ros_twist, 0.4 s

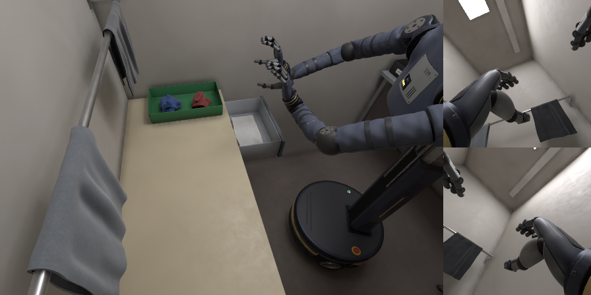R 637 -265 1113, 92 33 22, -22 -4 97, 78, tips 15 0 124, 21 94 126, 4 93 125, -13 94 122, -27 91 109. L 595 -81 1113, 97 10 23, 22 4 -97, 78, tips 15 0 125, 21 -93 126, 4 -93 125, -13 -94 122, -27 -94 107. Base. Camera 564 767 1636, 16 -63 -76, -97 -24 0

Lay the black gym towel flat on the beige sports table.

right_twist: {linear: {x: -0.002, y: 0.000, z: 0.007}, angular: {x: 0.07, y: -0.16, z: 0.00}}
right_gripper: {position: 0.078}
right_thumb: {thumb_x: 0.000, thumb_y: 0.000, thumb_z: 0.000}
right_index: {index_x: 0.000, index_y: 0.000, index_z: 0.000}
right_middle: {middle_x: 0.000, middle_y: 0.000, middle_z: 0.000}
right_ring: {ring_x: 0.000, ring_y: 0.000, ring_z: 0.000}
right_little: {little_x: 0.000, little_y: 0.000, little_z: 0.000}
left_twist: {linear: {x: 0.001, y: 0.001, z: 0.005}, angular: {x: 0.05, y: -0.18, z: -0.03}}
left_gripper: {position: 0.078}
left_thumb: {thumb_x: 0.000, thumb_y: 0.000, thumb_z: 0.000}
left_index: {index_x: 0.000, index_y: 0.000, index_z: 0.000}
left_middle: {middle_x: 0.000, middle_y: 0.000, middle_z: 0.000}
left_ring: {ring_x: 0.000, ring_y: 0.000, ring_z: 0.000}
left_little: {little_x: 0.000, little_y: 0.000, little_z: 0.000}
cmd_vel: {linear: {x: 0.000, y: 0.000}, angular: {z: 0.000}}
